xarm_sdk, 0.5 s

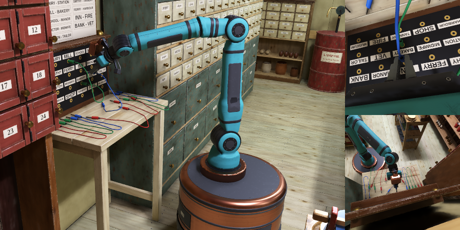R 684 319 207, 76 -2 -65, 2 100 0, 12. Camera -355 1794 678, 35 -86 -36, -92 -39 4
arm.set_servo_cartesian([683.7, 318.7, 207.2, -179.8, 49.7, 178.9])
arm.set_gripper_position(96)

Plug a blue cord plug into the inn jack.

arm.set_servo_cartesian([689.5, 319.2, 207.7, -180.0, 49.8, 178.9])
arm.set_gripper_position(1)
